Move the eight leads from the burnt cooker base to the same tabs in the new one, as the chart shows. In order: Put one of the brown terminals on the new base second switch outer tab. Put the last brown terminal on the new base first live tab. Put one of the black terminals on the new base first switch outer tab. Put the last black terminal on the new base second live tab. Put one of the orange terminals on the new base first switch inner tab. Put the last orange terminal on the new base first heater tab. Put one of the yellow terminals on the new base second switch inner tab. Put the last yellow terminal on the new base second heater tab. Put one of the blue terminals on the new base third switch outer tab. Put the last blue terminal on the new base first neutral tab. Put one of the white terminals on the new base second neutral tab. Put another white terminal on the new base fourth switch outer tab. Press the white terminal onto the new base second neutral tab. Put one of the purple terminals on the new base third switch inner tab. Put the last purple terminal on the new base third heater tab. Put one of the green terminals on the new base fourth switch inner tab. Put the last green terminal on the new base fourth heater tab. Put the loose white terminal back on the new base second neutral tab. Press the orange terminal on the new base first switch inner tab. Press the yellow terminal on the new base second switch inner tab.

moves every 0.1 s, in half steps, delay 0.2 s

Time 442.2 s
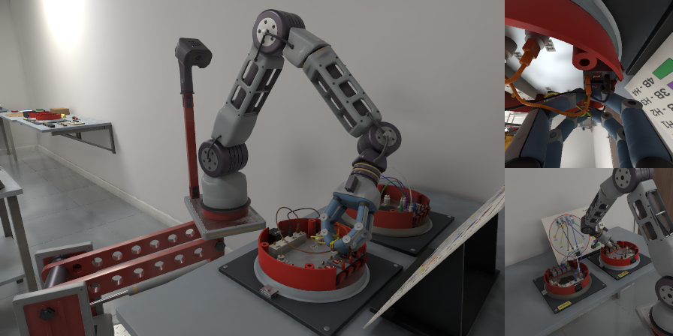C516 R539585401454572448572496431006t518485645i518507643m482508646r482492646e515475479

Rt500505500i500519505m500480489r500521489
hold
hold
hold
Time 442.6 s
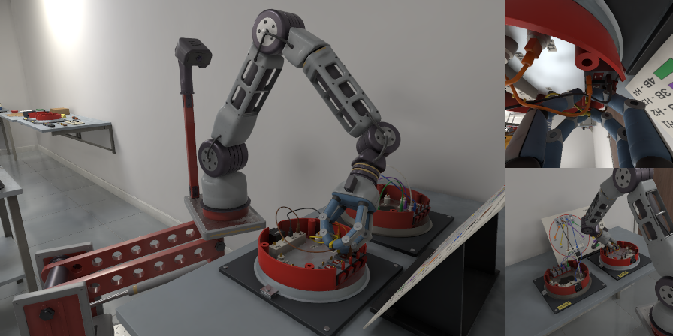C516 R539585401454572448572496431006t518486645i518509643m482509646r482493646e515475480

hold
Rt501497502i500509499
Ri500508498
Ri500508498
Ri500511500
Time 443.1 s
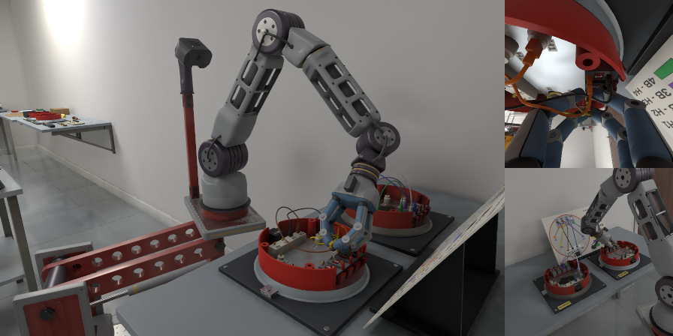C516 R539585401454572448572496431007t518486646i518509641m482509646r482493646e515475479

Ri500515504
Ri500517506
hold
hold
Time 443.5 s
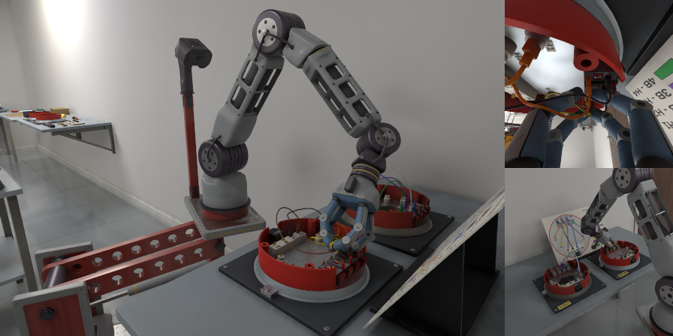C516 R539585401454572448572496431011t519484647i518512637m482509646r482493646e515475479

hold
R504500497500502502500
R504496499
R504494499501502504500
R504494499
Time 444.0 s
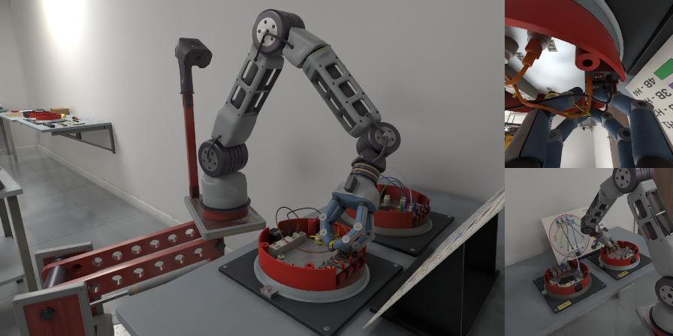C516 R539584401453572449572497430014t519484647i518514639m482509646r482492646e515475480

R504496497500500502500
R502498498
hold
hold
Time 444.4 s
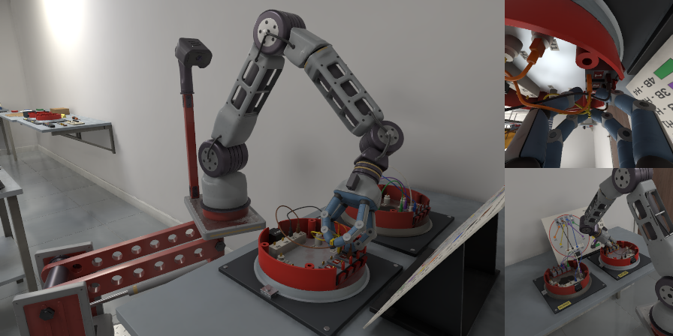C516 R539584402452572449572499431017t519484647i518517641m482509646r482493646e516476480

Rt500508500i500492502
hold
hold
Ri500495500
Rt499504499
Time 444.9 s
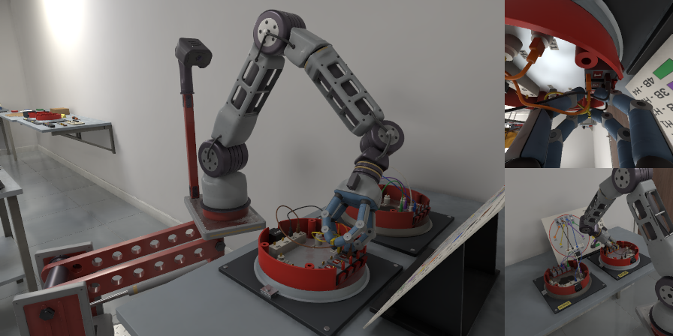C516 R540583401452572449572499430006t519490647i518512643m482509646r482493646e516476480

Rt498506498i500498500
hold
hold
hold
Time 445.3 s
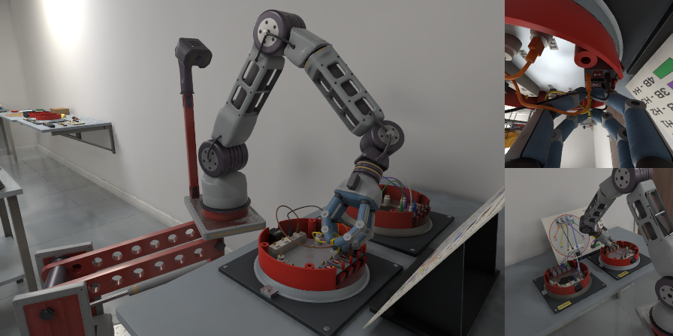C516 R539583401452572449572499430003t518491647i518510643m482509646r482493646e516476480

Rt501515492i500487495m500481490r500519490
Rt501529482i500469481m500463474r500537474
Rt501538471i500457466m500452457r500548456
Rr500548457
Ri500459467
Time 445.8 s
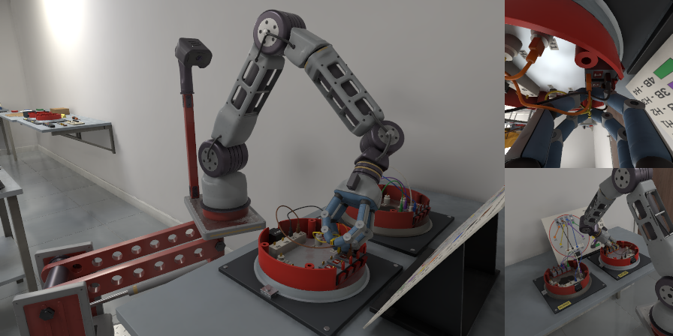C516 R539583402452572449572499430000t518493646i518509643m482508646r482493646e516476480

Ri500459468m500452458
R502500498502502500500t500538470i500457464m500450454r500548454
R501500494507512505500t500539468i500456462m500449451r500550451
R501502492510522512500i500455461r500550450
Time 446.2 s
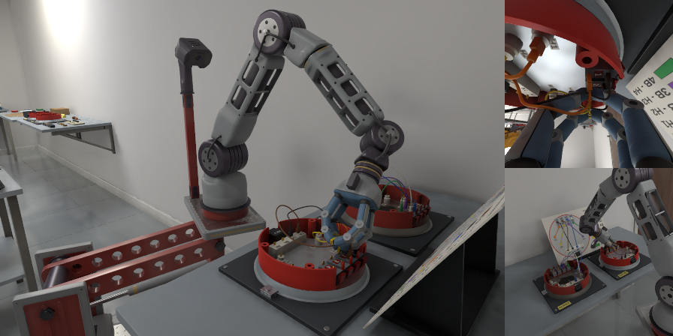C516 R539583402452572450572499430000t518494646i518508643m482508646r482494645e516476479

R501510492508516509500
R499520492503506504500i500456462
R497526494
R497528494
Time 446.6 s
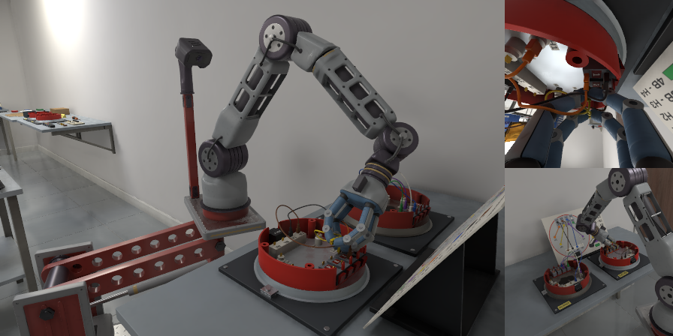C516 R539584401443572459564507424000t517493646i518507642m482508646r482494645e520480475

R495528495
Rt501542466i500459465
R495526495
R495524495
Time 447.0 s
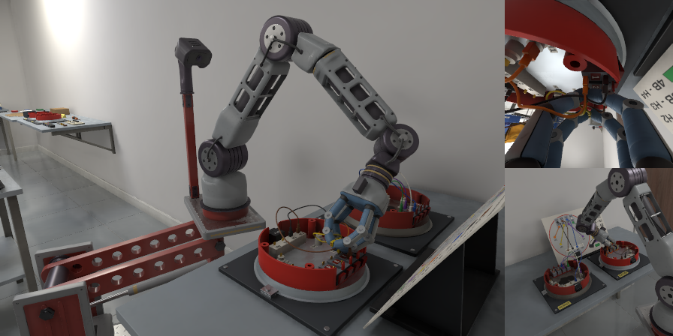C516 R540584401444572459564506424000t517491646i518505640m482508646r482494645e520480475

R495514495
R497506496
R497504496
R497504494500502502500
hold
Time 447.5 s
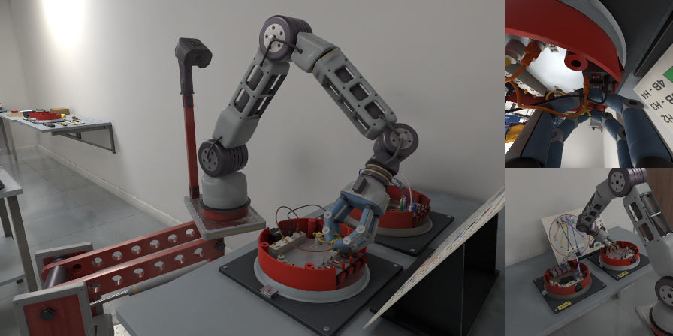C516 R540584401444572459564507424000t518492646i518506641m482508646r482494645e520480475

hold
Rt501527483i500472482
Rt500492499i500512503
Rt500485499i500519504
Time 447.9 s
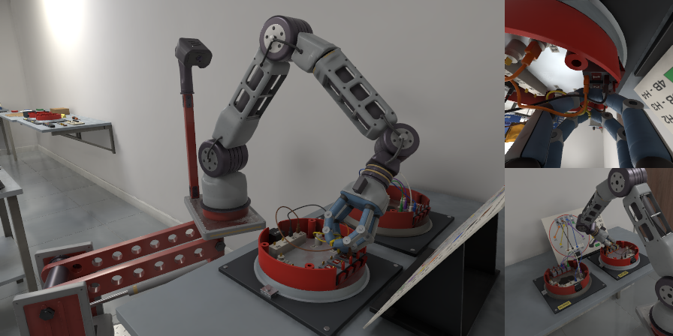C516 R539584401443572460564508423000t518492646i518506641m482508646r482494645e520480475

Rt500482498i500520505
Rt500489500i500524507
Rt500503501i500524507
Rt500510502i500524507
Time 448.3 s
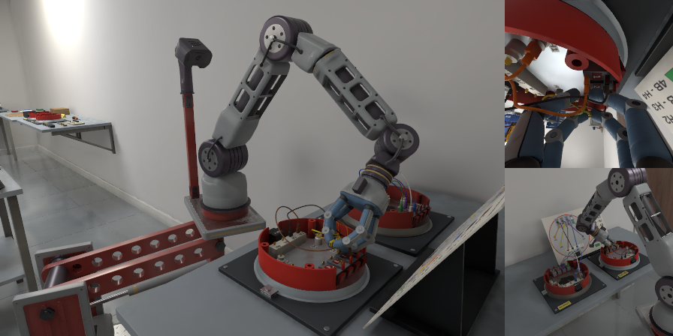C516 R539584401443572460564508423016t518476644i518508640m482508646r482494645e520480475

hold
hold
hold
hold
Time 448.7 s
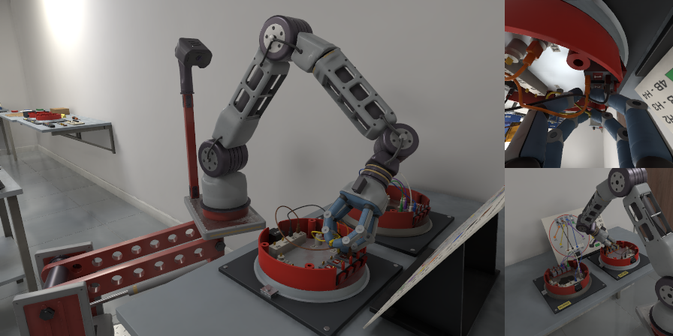C516 R539584402443572460564508424008t518485646i518509641m482508646r482494645e520479475

Ri500511500
Ri500514500
Ri500513499
Ri500517502
Ri500521505
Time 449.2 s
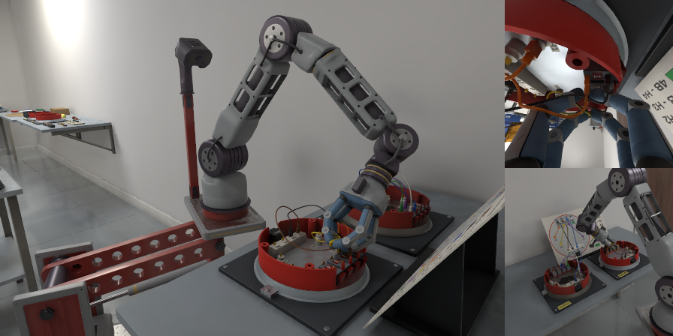C516 R539584401443572460564508423007t518485646i518509637m482508646r482494645e520480475

Ri500523507
Ri500523507
hold
hold
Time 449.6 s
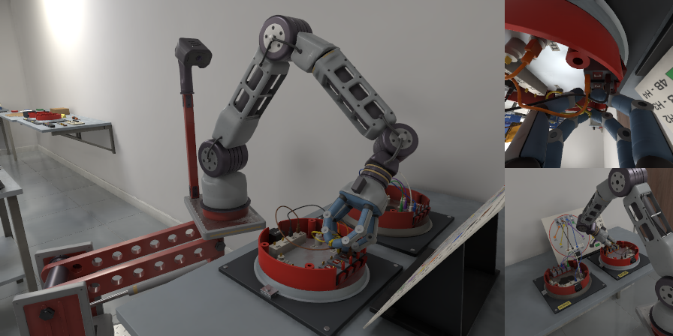C516 R539584401443572460564507423010t518485646i518511637m482508646r482494645e519479475

R501504496496496499500
R502500498493490495500
R500496500491488493500
R500496502491488493500i500504504
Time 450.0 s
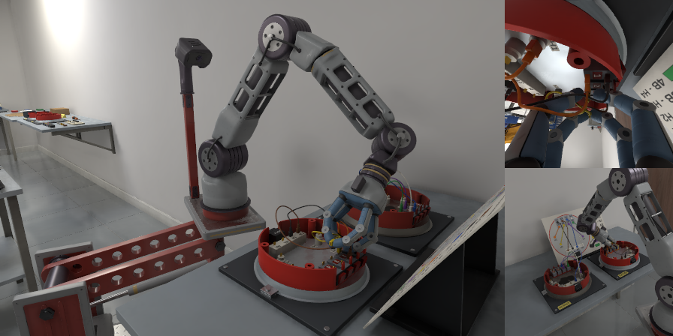C516 R539584401447572456567504426015t518486646i518516638m482508646r482494645e518478477

R502498500495492495500i500502505
Ri500500504
Ri500502504
Ri500505503
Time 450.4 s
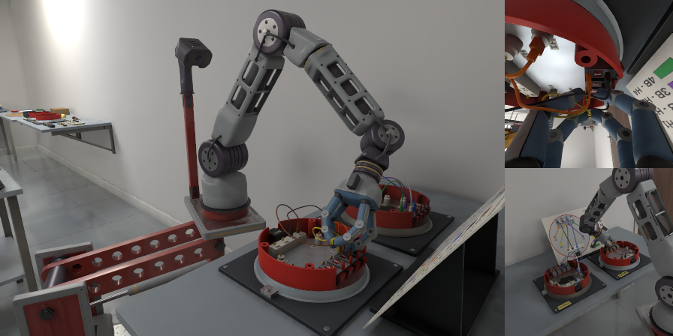C516 R540583401452572450571499430015t518486646i518517642m482508646r482494645e516475480

Rt501506500i500493502
Ri500489502
Ri500489502
R500500500t500505500i500489501
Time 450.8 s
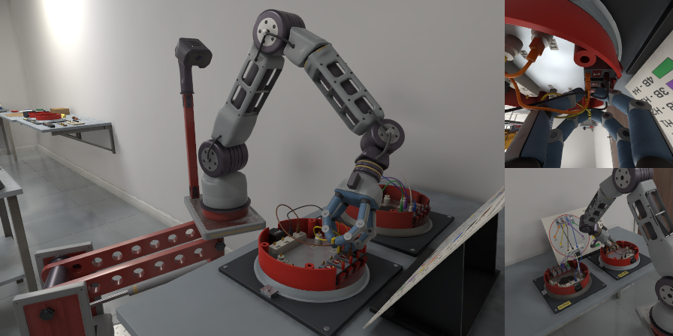C516 R540583401452572450571499430007t519489647i518512645m482508646r482494645e516475480

Rt500507500i500495502
Rt499509499i500495502
Rt499510497i500495500
hold
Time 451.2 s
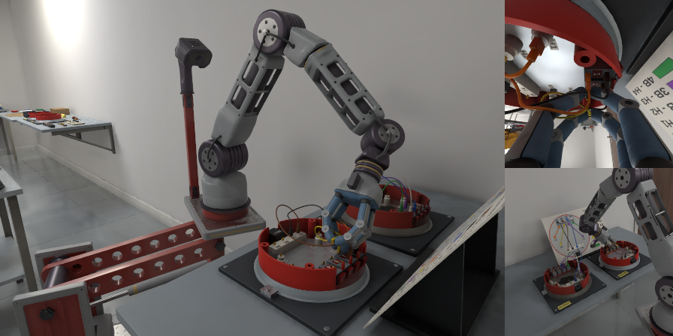C516 R540583402452572450571499430002t518491648i518509649m482508646r482494645e516475480

hold
Rt501499498i500498496
Rt501499497i500501497
Rt502499496i500503497
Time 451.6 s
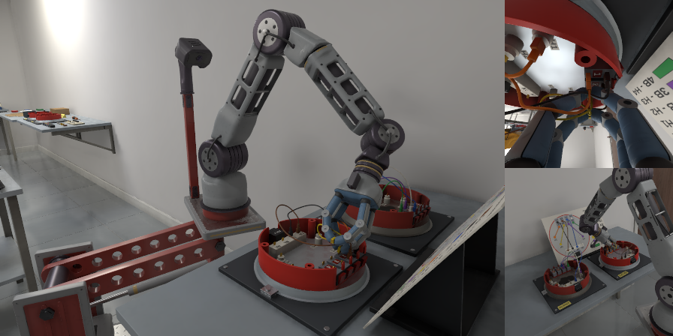C516 R540583402452572450571499430002t518492648i518510649m482508646r482494645e516475480

Rt501501496i500499496
Rt500501500i500495498m500454461r500546460
Rt499512496i500478490m500476487r500524487
Rt499521490i500466481m500468480r500531480
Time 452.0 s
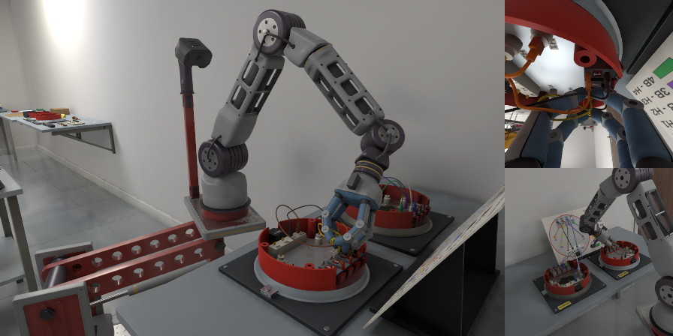C516 R540583401452572450571499430004t519491644i518511645m482508646r482494645e516476479

Rt499525485i500462475m500463474r500537474
Rt500525485m500462474
hold
hold
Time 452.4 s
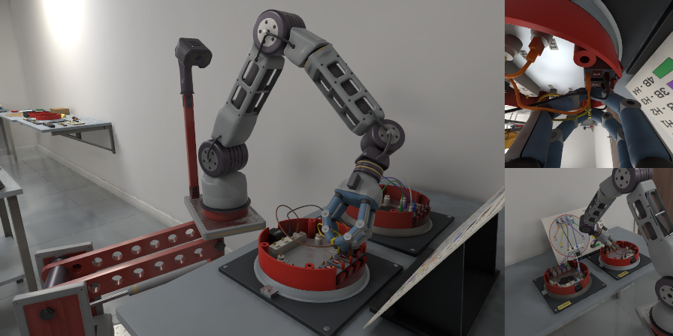C516 R540583401452572450571499430000t518492645i518507645m482508646r482493646e516476480

hold
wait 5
R497500496500496502500t500527483i500461472m500460470r500540470
R495502495500494502500t500528482i500461471m500459469r500541469
R495510495
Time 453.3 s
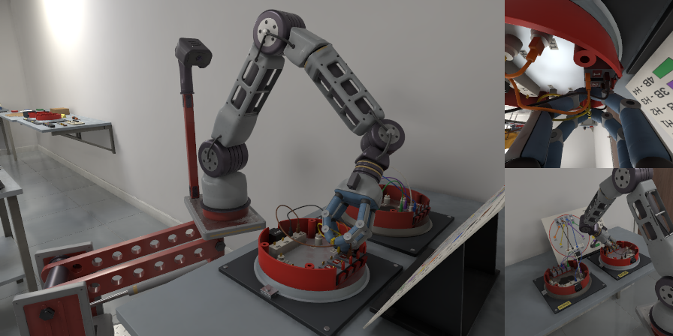C516 R540583401452572450572499431000t519492645i518507645m482508646r482493646e516475480

R497520496t500531478i500457464m500455463r500545462
R497526496t500534475i500453459m500452457r500548456
R497530496t500536471i500451452m500449450r500550449
R497530494500500502500i500451453
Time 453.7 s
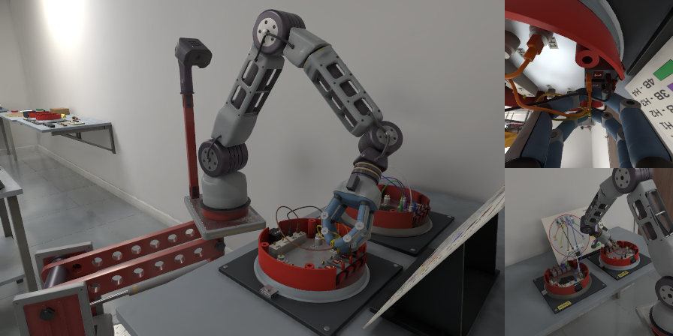C516 R539584401453572449573499432000t518492644i518507644m482508646r482493646e516476479

R495526495i500452454r500550450
Ri500453456
R495522495
R495512495
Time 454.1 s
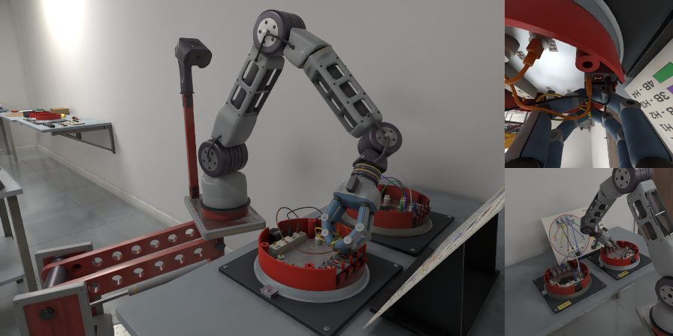C516 R539585401454572449574499432000t517492644i518506643m482508646r482494645e516476479

R495502497
R497502496
R497504496
hold
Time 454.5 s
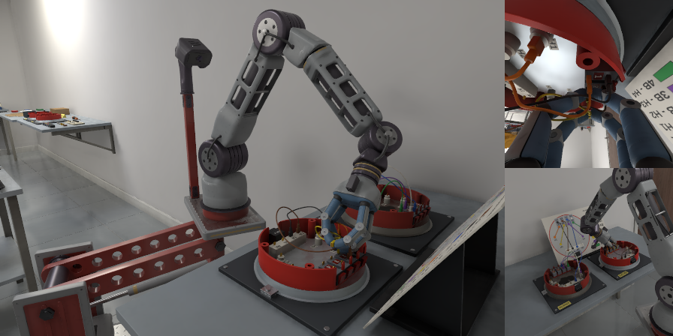C516 R539584401453572449573500432000t518492644i518506644m482508646r482494645e516476479

hold
Rt500504497i500482490
Rt500491499i500515502
Rt500489500
Rt500490499i500517502
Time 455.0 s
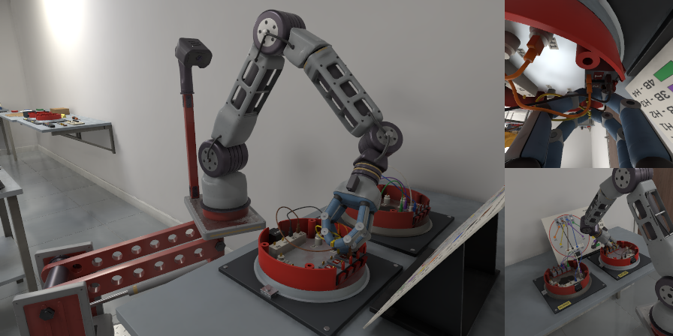C516 R539584401453572449573500432000t518490644i518506644m482508646r482494645e516476479

Rt500499501i500521505
Rt500505500i500522506
hold
hold
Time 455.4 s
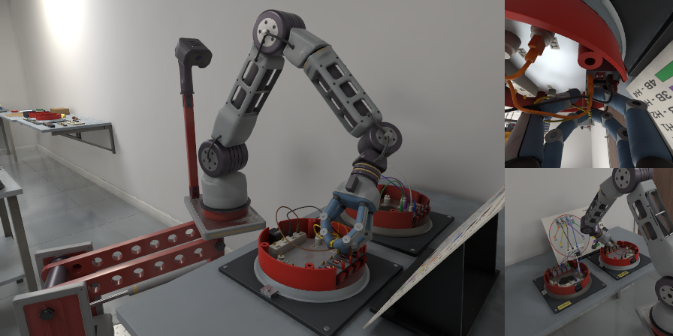C516 R539584401453572449573500432012t518482644i518511642m482508646r482494645e516476479

hold
R506498497498504498500
R508492501498506498500
hold
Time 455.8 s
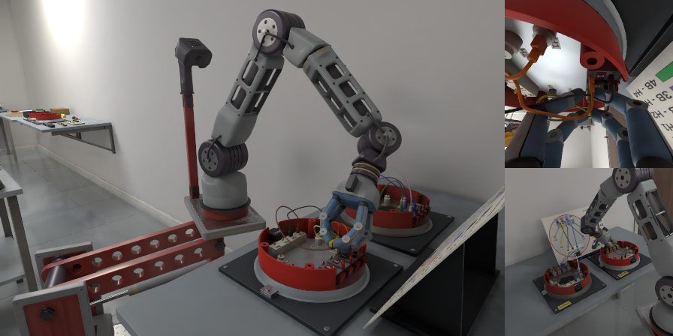C516 R539584402453572449573500432010t518487644i518513643m482508646r482494645e515475480

hold
hold
Rt500505503i500489501
hold
Ri500490501
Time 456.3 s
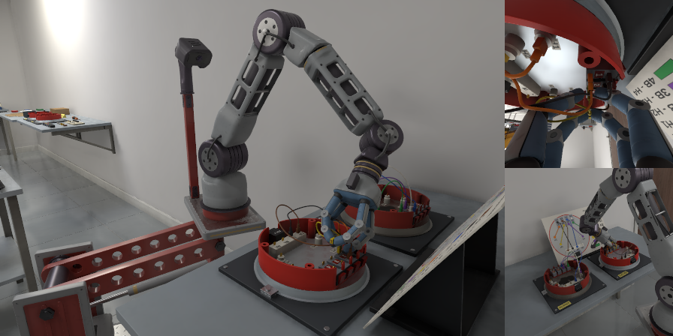C516 R539583402452572450572499431013t518487644i518516645m482508646r482494645e516475480

Rt500503500i500494500
Rt501505499i500495500
R500500500t501507499i500494500
hold
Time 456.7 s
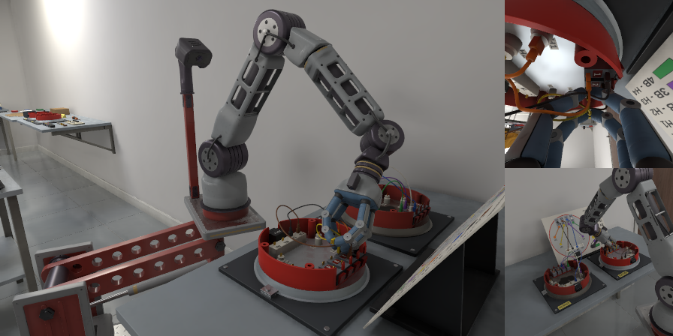C516 R540583401452572450572499430003t518490647i518509647m482508646r482494645e516476480

hold
Rt499501498i500493498
Rt499502496i500492498
Rt499503495i500491499
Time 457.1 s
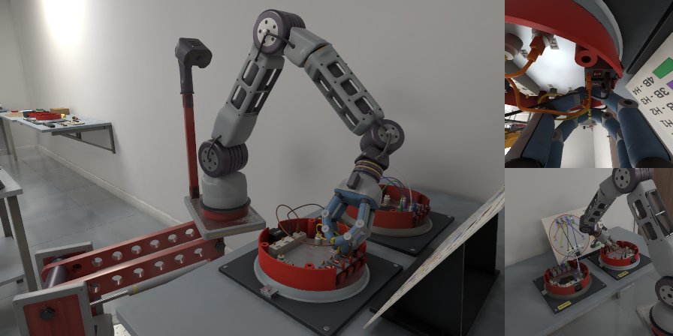C516 R540583402452572450572499430002t519491648i518509649m482508646r482494645e516475480

Rt500506495
Rt501503499i500488495m500455463r500544463
Rt501514494i500472483m500478489r500520489
Rt500523488i500460470m500467479r500532479
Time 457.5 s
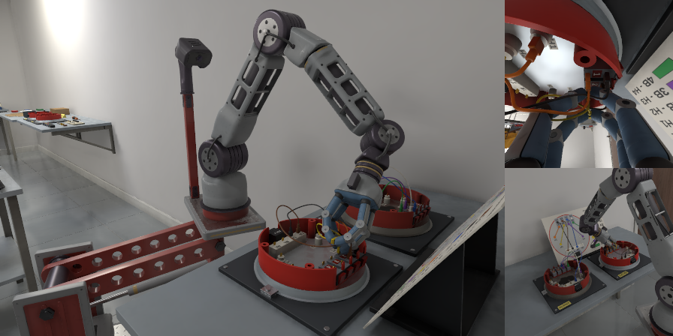C516 R540583401452572450572499430002t518490645i518508650m482508646r482494645e516476480

Rt500530480i500453460m500458468r500541468
Rt500533477i500451455m500455463r500545462
Rt500535474i500449449m500452457r500548457
Rm500452458
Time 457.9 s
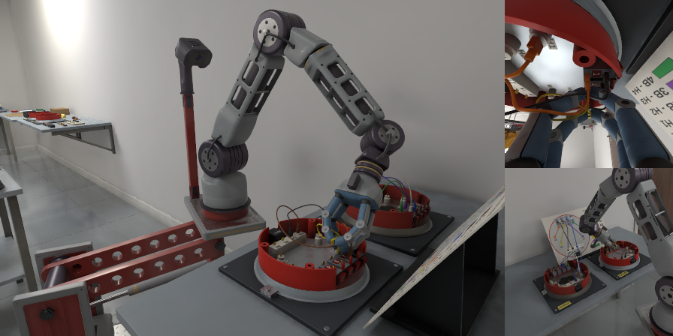C516 R540583401452572449572499430000t519491645i518506648m482508646r482493646e516476479

Rt500535474i500448447m500451455r500548455
R498500502495494495500t500536472i500446442m500450451r500550451
R494500501488482488500t499537472i500446441m500449450r500550450
R494506501488482488500
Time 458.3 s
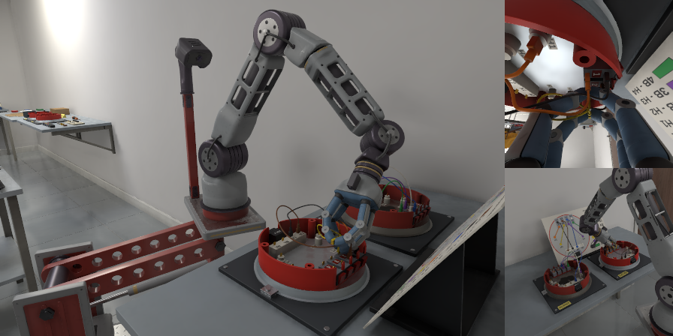C516 R540583401453572449572498431000t519492644i518506648m482508646r482493646e515475480

R496518501i500445441
R500524500
R500528498t502532476
R501530496505500505500
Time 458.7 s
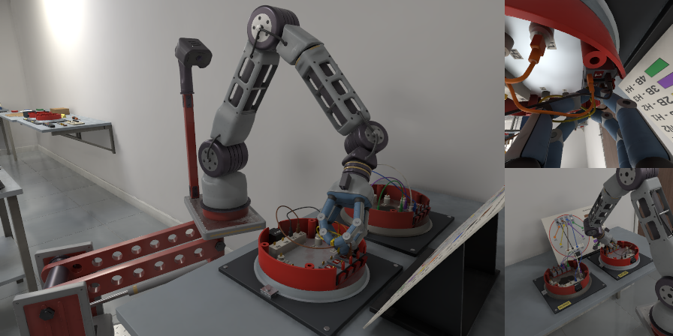C516 R539584401463571440578489438000t517496641i518509649m482508646r482493645e512473483

R505528495512500510500
R503528493512500510500
R499530492
R495530495493502497500
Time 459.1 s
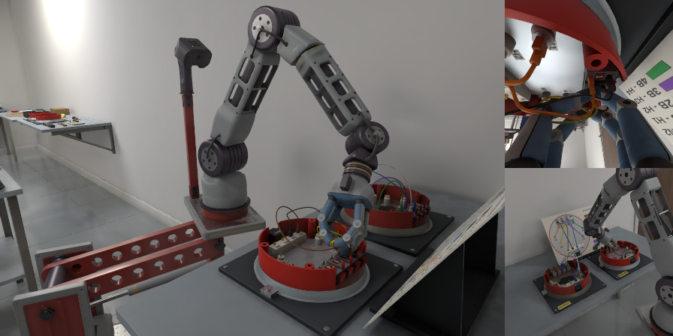C516 R539584401461572443578494438000t517496641i518508649m482508646r482493645e513473481

R494530499481502485500
R496530501483502487500
R500528500
R504526497503500506500
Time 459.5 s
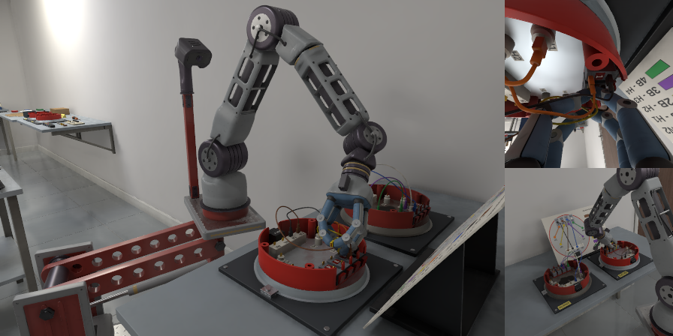C516 R539585402466571438577483439000t518497641i518509649m482508646r482493645e511472484

R505526493508500511500
R503518493508500511500
R503506495505500507500
R504502497
